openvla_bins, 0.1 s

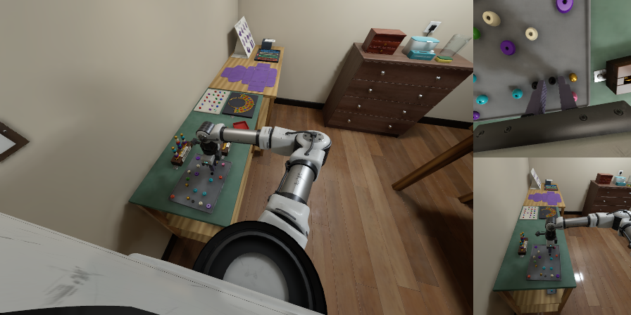R -113 43 771, 0 62 78, 26 -76 60, 22. Base. Camera 663, 0 -62 -79

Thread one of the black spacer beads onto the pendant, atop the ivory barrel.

128 130 130 128 128 128 50 128 128 128
